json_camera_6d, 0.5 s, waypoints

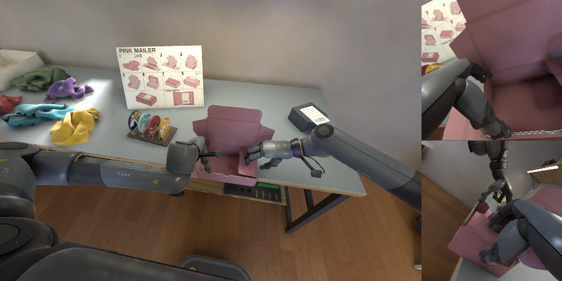R 166 86 627, -42 53 73, -89 -39 -23, 49, tips 17 14 124, 27 80 125, 6 79 124, -13 40 67. L -16 60 641, 29 55 78, 14 78 -61, 96, tips 18 10 121, 29 -106 123, 6 -107 124, -13 -40 67. Base. Head 10 50. Camera 608, 0 -64 -77
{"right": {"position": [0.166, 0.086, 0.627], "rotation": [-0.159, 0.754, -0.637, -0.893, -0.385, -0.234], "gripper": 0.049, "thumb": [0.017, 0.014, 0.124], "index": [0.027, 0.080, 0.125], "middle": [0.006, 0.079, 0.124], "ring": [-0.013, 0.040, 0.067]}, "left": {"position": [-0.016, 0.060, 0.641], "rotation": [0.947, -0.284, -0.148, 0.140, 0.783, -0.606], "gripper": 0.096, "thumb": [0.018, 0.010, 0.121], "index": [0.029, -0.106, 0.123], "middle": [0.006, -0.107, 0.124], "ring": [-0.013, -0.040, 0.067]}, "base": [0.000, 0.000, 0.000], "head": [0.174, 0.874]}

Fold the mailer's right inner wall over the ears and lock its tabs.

{"right": {"position": [0.156, 0.091, 0.637], "rotation": [-0.165, 0.757, -0.633, -0.974, -0.227, -0.017], "gripper": 0.050, "thumb": [0.017, 0.014, 0.124], "index": [0.027, 0.081, 0.125], "middle": [0.006, 0.081, 0.125], "ring": [-0.013, 0.040, 0.066]}, "left": {"position": [-0.017, 0.064, 0.649], "rotation": [0.948, -0.284, -0.142, 0.140, 0.775, -0.617], "gripper": 0.086, "thumb": [0.016, 0.007, 0.122], "index": [0.030, -0.105, 0.124], "middle": [0.006, -0.104, 0.125], "ring": [-0.013, -0.040, 0.066]}, "base": [0.000, 0.000, 0.000], "head": [0.175, 0.874]}
